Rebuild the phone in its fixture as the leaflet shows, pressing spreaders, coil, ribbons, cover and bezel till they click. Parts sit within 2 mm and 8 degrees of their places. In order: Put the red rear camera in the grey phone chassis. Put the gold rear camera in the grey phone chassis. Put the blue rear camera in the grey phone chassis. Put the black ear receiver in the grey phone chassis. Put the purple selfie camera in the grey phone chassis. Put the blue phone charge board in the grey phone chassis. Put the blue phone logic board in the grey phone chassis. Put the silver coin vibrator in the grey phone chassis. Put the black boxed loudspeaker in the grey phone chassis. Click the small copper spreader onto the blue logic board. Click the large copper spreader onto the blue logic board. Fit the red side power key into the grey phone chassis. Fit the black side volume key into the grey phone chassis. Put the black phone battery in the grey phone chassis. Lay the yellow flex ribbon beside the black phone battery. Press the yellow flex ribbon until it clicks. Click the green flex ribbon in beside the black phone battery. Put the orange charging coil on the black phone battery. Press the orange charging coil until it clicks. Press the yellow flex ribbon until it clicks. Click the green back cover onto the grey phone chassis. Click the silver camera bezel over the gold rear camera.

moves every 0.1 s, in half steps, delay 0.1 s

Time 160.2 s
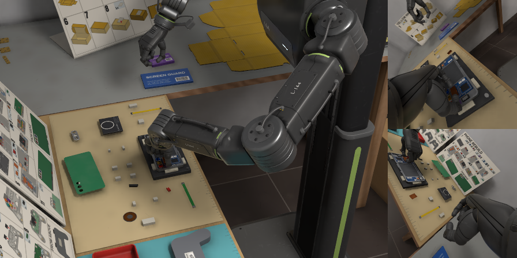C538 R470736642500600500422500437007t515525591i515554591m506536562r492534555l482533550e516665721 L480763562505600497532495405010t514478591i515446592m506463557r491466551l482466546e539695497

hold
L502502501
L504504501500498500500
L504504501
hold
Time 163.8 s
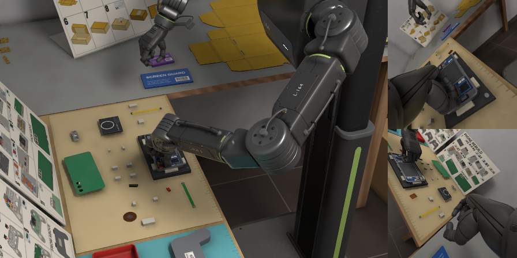C538 R470736642500600500422500437007t515525591i515554591m506536562r492534555l482533550e516665721 L480764562499600500533500406000t514468590i516457591m506464562r491466555l482467550e541697497

L503498497t500496500
L503486499t500496500
L497474497t500499499i500502499
L489464495t501495496i501506496m500500498r500500498l501500499
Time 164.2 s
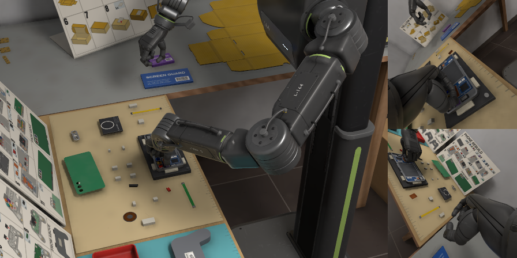C538 R470736642500600500422500437007t515525591i515554591m506536562r492534555l482533550e516665721 L479763562500600500533500406000t514466591i516456592m506464562r491466555l482467550e541696496

L487468494t502491494i502510494m500500497l501500498
Lt502490494i502510494r500500497
L496490499m500500497l501500498
Lm500500497r500500498l501500498
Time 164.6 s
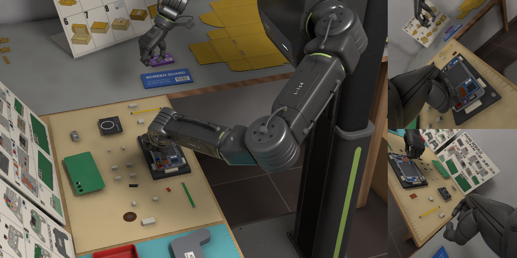C538 R470736642500600500422500437007t515525591i515554591m506536562r492534555l482533550e516665721 L478759561499600500533500406000t514466590i516458591m506464559r492467553l483467548e540695496

Lr500500498l500500498
Lm500500497r500500498l500500498
R503500497t499497500i499503500 L505496497r500500498l500500498
R505508485500502500500t499495500i499504500 L507488490500494500500m500500497r500500498l500499498
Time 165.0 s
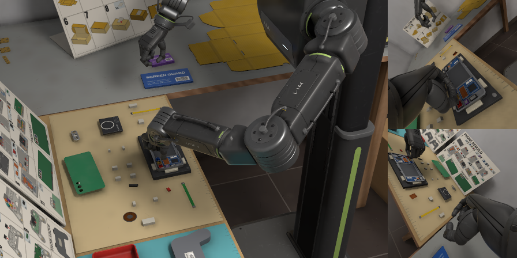C538 R470736642500600500422500437008t515525591i515555592m506536562r492534555l482533550e516665721 L478759561500600500533500406000t514466590i516458591m506463555r492467550l482467545e540695496

R508520467500506500500 L513476479500488500500r500499498
R513540439502510501500i500502500 L525470462500474500500m500499498
R519558414502514501500 L537468442500462500500r500499499l500499499e558468449
R523570392500516500500 L547468431500454500500r500499499
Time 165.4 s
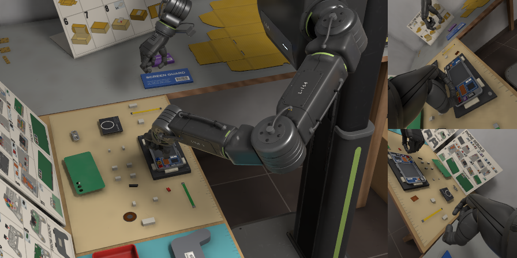C538 R471742634500600501420501441014t514520591i514558592m506536562r492534555l482533550e505666714 L481755556499600499544500410000t514466590i516458591m506463553r492466548l482466544e546691491

R525574380497518501500 L551470424500452500500
R526574382497518501500 L551470424502450501500r500499499l500499500
R525574393497516501500 L551470424502450501500
R518566422497512501500 L550468426500450500500r500499499
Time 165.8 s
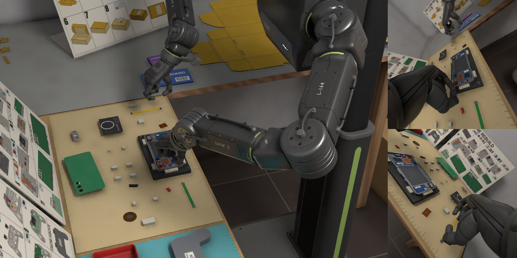C538 R475755615500600500414501449014t514520591i514558592m506536562r492534555l482533550e487676695 L489750543499600500568500426000t514466590i516458591m506462553r492465547l482465543e561686482

R510556455 L550468426501450498500
R505536483 L548466427501450498500
L550468428500448500500
R502506501 L550466428500448500500
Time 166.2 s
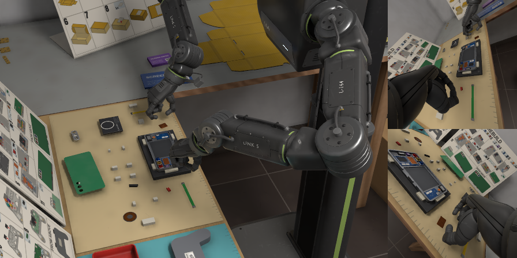C538 R476762609500600500413500451014t514520591i514558592m506536562r492534555l482533550e485683688 L497744531500600500586500449000t514466590i516458591m506462553r492464547l482465543e576680477

L548466427500450500500
L545468428500450500500
L545472430500452500500
L540476439498456499500
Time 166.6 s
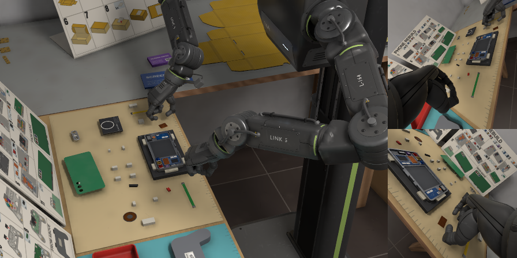C538 R476762609500600500413500451014t514520591i514558592m506536562r492534555l482533550e485683688 L505739519499600500597501476000t514466590i516458591m506462553r492464547l482465543e589673476

L536480453499466497500
L524486472501478498500
L512492487500490500500
hold
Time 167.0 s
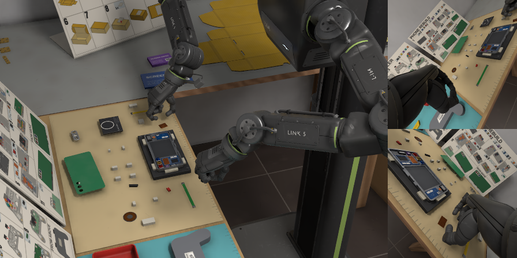C538 R476762609500600500413500451014t514520591i514558592m506536562r492534555l482533550e485683688 L509737512500600500600500491000t514466590i516458591m506462553r492464547l482465543e595669476

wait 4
R501500503
R499500504 L501500504
hold
hold
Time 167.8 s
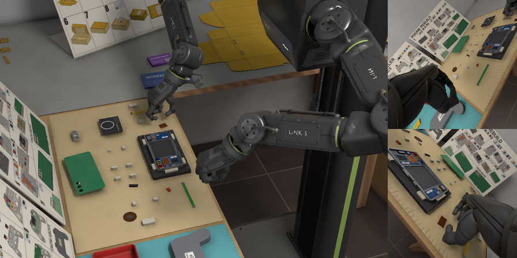C538 R476762609500600500413500451014t514520591i514558592m506536562r492534555l482533550e485683688 L509737513500600500600500491000t514466590i516458591m506462553r492464547l482465543e595669476

R501498503 L501498503
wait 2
R503508497500502500500
R505518491500504500500
R508526488
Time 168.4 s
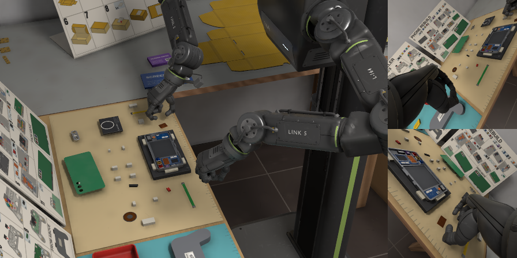C538 R476763609500600500412500452014t514520591i514558592m506536562r492534555l482533550e485684687 L509737513500600500600500491000t514466590i516458591m506462553r492464547l482465543e595669476

R507530490502504501500
R506526494
R503520499
hold
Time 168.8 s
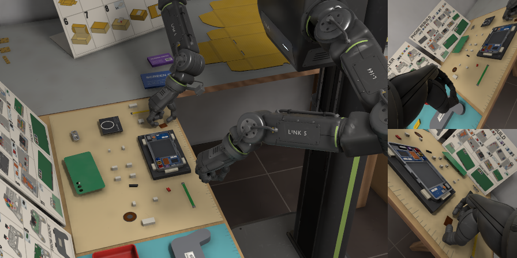C538 R477768607500600501411500453014t514520591i514558592m506536562r492534555l482533550e485688684 L509737513500600500600500491000t514466590i516458591m506462553r492464547l482465543e595669476

hold
hold
Rt501503500i500497500
Rt501505500i501495500
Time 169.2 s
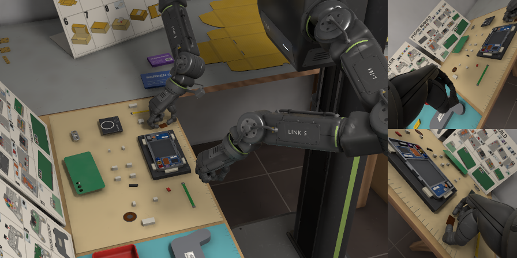C538 R477769607500600501411500454013t514521591i514558592m506536562r492534555l482533550e485688684 L509737513500600500600500491000t514466590i516458591m506462553r492464547l482465543e595669476

hold
Ri500495500
Rt500498500i500499500
Rt500501498i500497498m500500499r500500499l501500499
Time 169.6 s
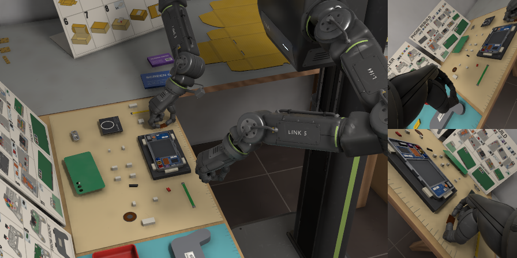C538 R477768607500600501411500454009t515523591i515554592m506536562r492534555l482533550e485688684 L509737513500600500600500491000t514466590i516458591m506462553r492464547l482465543e595669476

Rm500500497r500500498l501500498
R502494501t500503499i500497499r500500497
R502486501m500500497l500500498e496490499
R502480501i501496499r500500498e496486501
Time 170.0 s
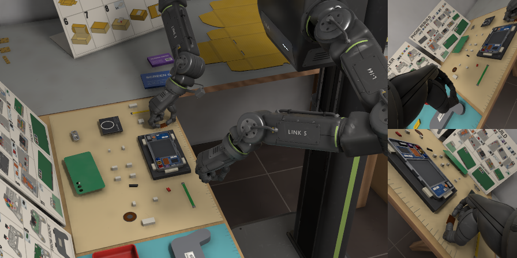C538 R477768607500600501411500454009t515523591i515554592m506536559r492533553l482533548e485688684 L509737513500600500600500491000t514466590i516458591m506462553r492464547l482465543e595669476

R502478501m500500498r500501498l500501499e495484503
R502484501
hold
hold
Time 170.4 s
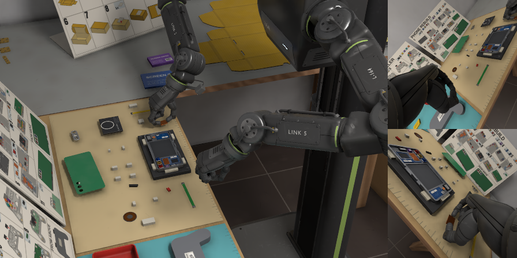C538 R477765607500600501411500453009t515523591i515553592m506536557r492534551l482534546e484686684 L509737513500600500600500491000t514466590i516458591m506462553r492464547l482465543e595669476

hold
hold
R502484501
R502470494
R507460471498504499500
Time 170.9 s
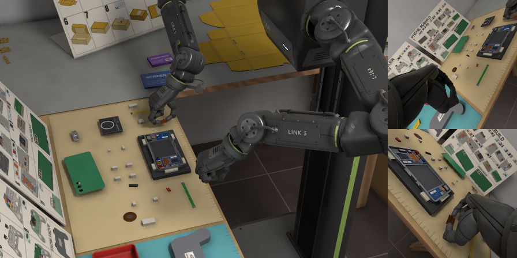C538 R477763607500600500411500454009t515523591i515553592m506536557r492534551l482534546e484685684 L509737513500600500600500491000t514466590i516458591m506462553r492464547l482465543e595669476

R514464442499510497500e476500444
R522474410499514497500e469516404
R525484386501518496500e468524375
R527492372501520496500e470514348
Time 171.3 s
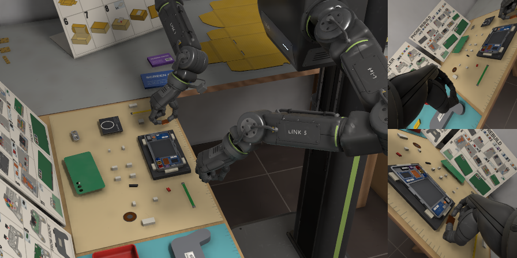C538 R479759595501600500408501460009t515523591i515553592m506536557r492534551l482534546e480686672 L509737513500600500600500491000t514466590i516458591m506462553r492464547l482465543e595669476

R529494369501520496500e473488330
R528494370499520496500e483468325
R527496379499520497500e496456333
R525500401499516497500e509472364
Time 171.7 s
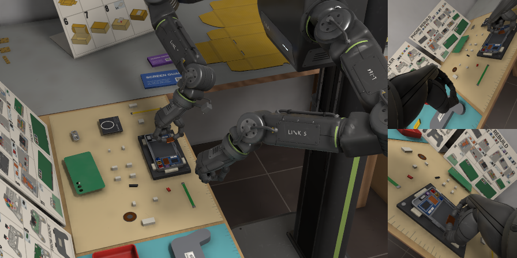C538 R484758573504600500404504471009t515523591i515553592m506536557r492534551l482534546e476683644 L509737513500600500600500491000t514466590i516458591m506462553r492464547l482465543e595669476

R521506427501512498500e515482400
R515512459e513492437
R508516482e508490463
R503516497
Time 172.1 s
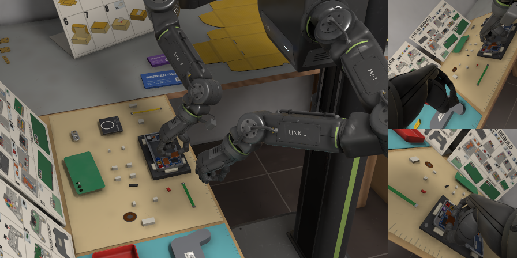C538 R487760563505600501403505476009t515523591i515553592m506536557r492534551l482534546e479681631 L509737513500600500600500491000t514466590i516458591m506462553r492464547l482465543e595669476

R502514501
hold
hold
hold
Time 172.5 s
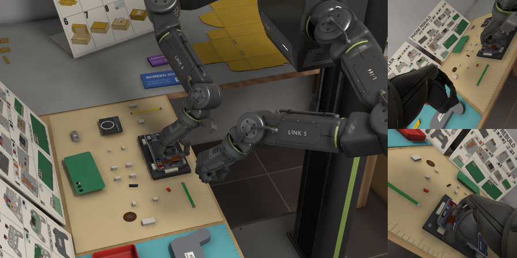C538 R487762563505600500403505476009t515523591i515553592m506536557r492534551l482534546e479681630 L509737513500600500600500491000t514466590i516458591m506462553r492464547l482465543e595669476

hold
R499504504
R498508506
hold
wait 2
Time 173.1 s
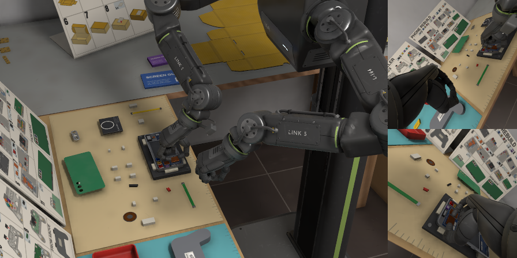C538 R486763563505600500403505476009t515523591i515553592m506536557r492534551l482534546e479682630 L509737513500600500600500491000t514466590i516458591m506462553r492464547l482465543e595669476

R501500503
hold
hold
R502500501
R502500501499498502500
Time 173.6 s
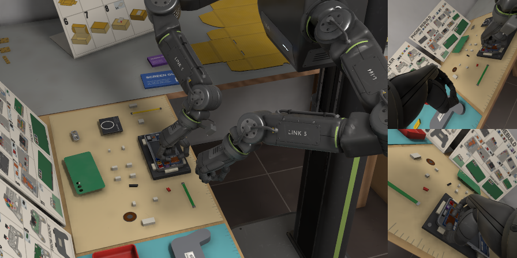C538 R486763563505600500403505476009t515523591i515553592m506536557r492534551l482534546e479682630 L509737513500600500600500491000t514466590i516458591m506462553r492464547l482465543e595669476

hold
R504498501
hold
hold
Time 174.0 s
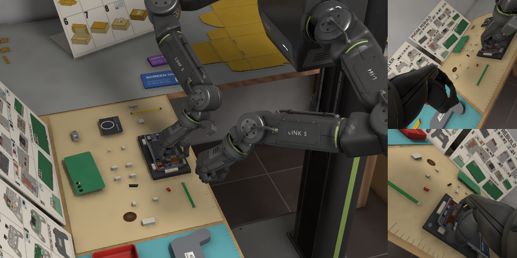C538 R486763563504600500403504475009t515523591i515553592m506536557r492534551l482534546e479682630 L509737513500600500600500491000t514466590i516458591m506462553r492464547l482465543e595669476

hold
Rt500502499i500497499l500500499
Rt500501500i500499500l500500499
Rt500499500i500501500l500500501
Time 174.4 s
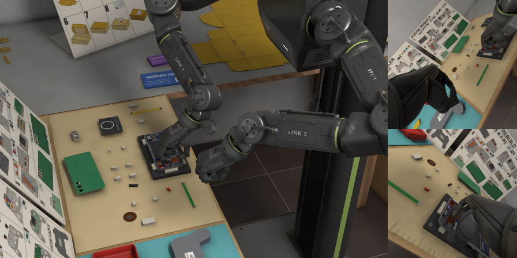C538 R487763563504600500403504475009t515523591i515553592m506536557r492534551l482534546e479682630 L509737513500600500600500491000t514466590i516458591m506462553r492464547l482465543e595669476

Rt500498500i500502500l500500501
hold
Ri500503500m500500502r500500502l500500501
Rt500501500m500500504
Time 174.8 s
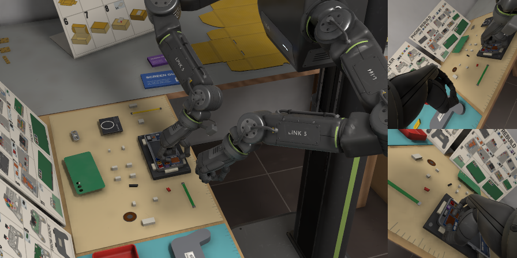C538 R487763563504600500403504475012t515521591i515556592m506536557r492534551l482534547e479682630 L509737513500600500600500491000t514466590i516458591m506462553r492464547l482465543e595669476

R501490503t500501500l500500501
R501482504499500502500m500500503r500500502l500500501
R498474512498500506500l500500501
R497474516500500508500r500500502l500500501
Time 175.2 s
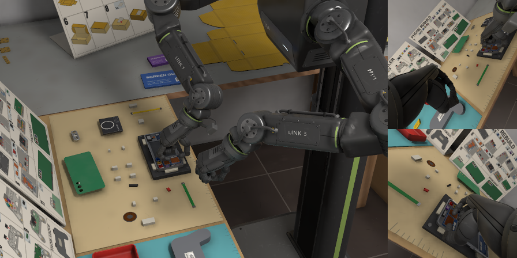C538 R486761563503600500403503475011t515522591i515557592m506536562r492534554l482534548e479681630 L509737513500600500600500491000t514466590i516458591m506462553r492464547l482465543e595669476

R500482515500500508500l501499502
hold
hold
R501498503
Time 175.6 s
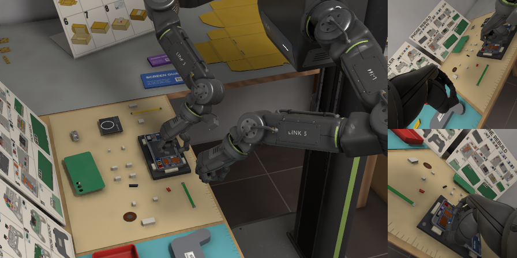C538 R486759565500600500403500475011t515522591i515557592m506536562r492534555l482533550e478680631 L509737513500600500600500491000t514466590i516458591m506462553r492464547l482465543e595669476

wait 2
R503510497t500505500i500495500
R504520493e507510483
R504526493i500494500
R504522495i500494500
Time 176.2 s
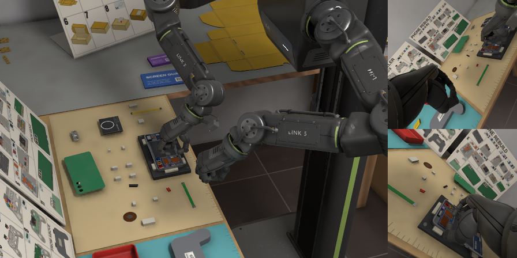C538 R486761564500600500403500475005t515526591i515553592m506536562r492534555l482533550e479681629 L509737513500600500600500491000t514466590i516458591m506462553r492464547l482465543e595669476

R501518498i501494500
R499514502t500501500i501494500
Rt500502499i501495499
Rt500504500i500496500
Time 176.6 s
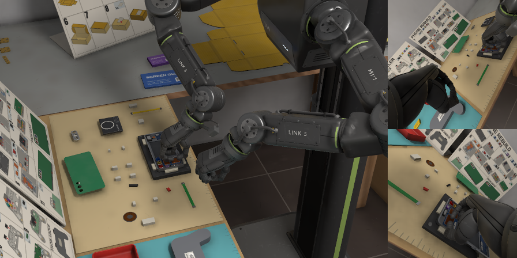C538 R486764563499600500403499475000t515528591i516546592m506536562r492534555l482533550e480682629 L509737513500600500600500491000t514466590i516458591m506462553r492464547l482465543e595669476

Rt500504500
R503502503t500504500
R503492503t500504500
R503480505t500504500
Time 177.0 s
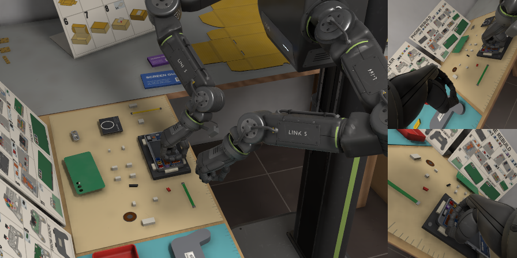C538 R486764563499600500403499475000t515532590i516543591m506536562r492534555l482533550e479683629 L509737513500600500600500491000t514466590i516458591m506462553r492464547l482465543e595669476

R499470510t500504500
R497466516t501502499i501497498
R497474516t501506496i501493495m500500498r500500498l500500498
Rt501509494i502489493m500500497
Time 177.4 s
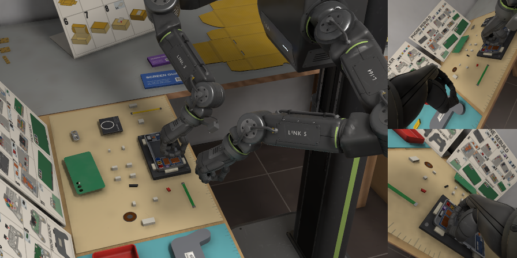C538 R486760565499600500403499475000t515534591i516543592m506536562r492534555l482533550e478680631 L509737513500600500600500491000t514466590i516458591m506462553r492464547l482465543e595669476

Rt502510494r500500498l501500498
Rm500500497r500500498l501500498
Rt502510494r500500498
Rm500500497r500500498l500500498
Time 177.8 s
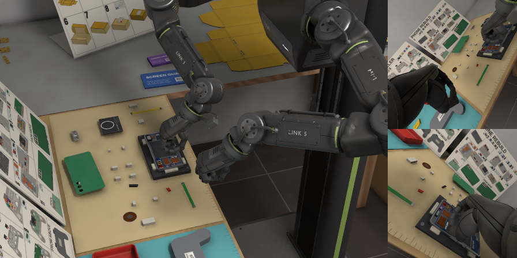C538 R486759565500600500403500475000t514534590i517542591m506536557r492534552l483533547e478679632 L509737513500600500600500491000t514466590i516458591m506462553r492464547l482465543e595669476

R499496496t501508495i501492495m500500499
R497492482500496500500t501503497i500499497m500500502r500500501l500500501e503490484
R493490456500490500500t501496500i499506500m499500505r499501503e508490469
R489492427500482500500t500494501i498509501m499500505r499500503l499501503e515494452
R488496404500476500500t500494501r500500502l500500503
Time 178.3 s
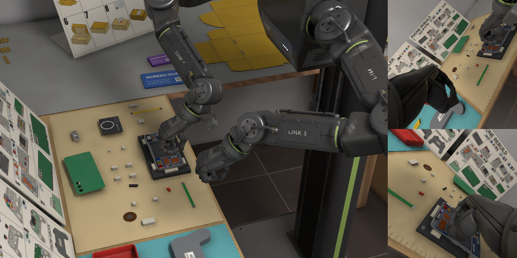C538 R485758561500600500404500472000t515533590i516545591m505536560r492534553l483533547e479678627 L509737513500600500600500491000t514466590i516458591m506462553r492464547l482465543e595669476

R486496391498472499500r500500502l500500501e527524446
R488504404498476499500i500501500r500500501l500500501e529546461
R489516434497482501500e527560479
R494522465e521554492
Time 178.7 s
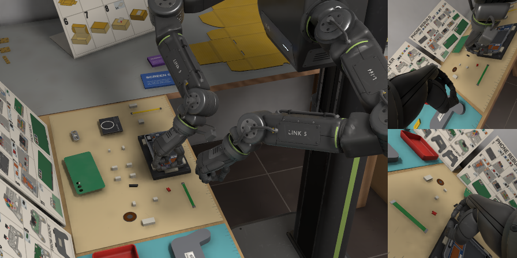C538 R483758544500600501409501459003t515528591i515551592m505536562r492534555l482533550e483683620 L509737512500600500600500491000t514466590i516458591m506462553r492464547l482465543e595669476

R498516487497496501500
R501508498
hold
hold
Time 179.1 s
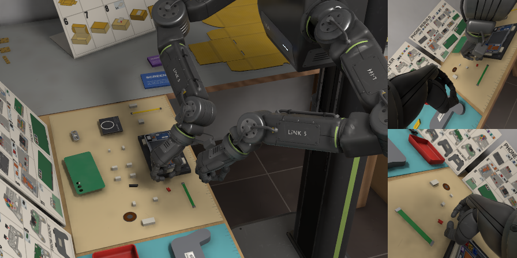C538 R482761541500600500410500456003t514528591i515551592m505536562r491534555l482533550e485688620 L509737513500600500600500491000t514466590i516458591m506462553r492464547l482465543e595669476

hold
R503510497500498500500
R504522493500494500500e512526495
R507532492500492500500e519542500
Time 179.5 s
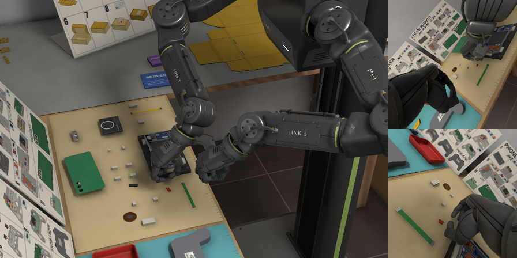C538 R482762540500600500410500456003t514528591i515551592m505536562r491534555l482533550e485689620 L509737513500600500600500491000t514466590i516458591m506462553r492464547l482465543e595669476

R509534492e522550503
R506528495e520544504
R504522499e515534505
Re510522503
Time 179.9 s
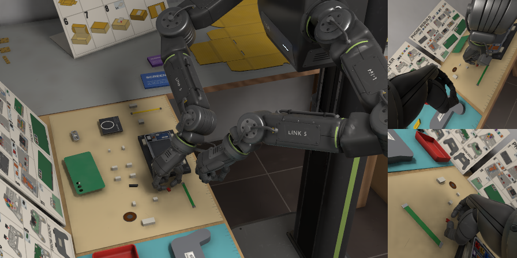C538 R483767539500600500412500453003t514528591i515551592m505536562r491534555l482533550e489696620 L509737513500600500600500491000t514466590i516458591m506462553r492464547l482465543e595669476

R501506503
hold
hold
hold
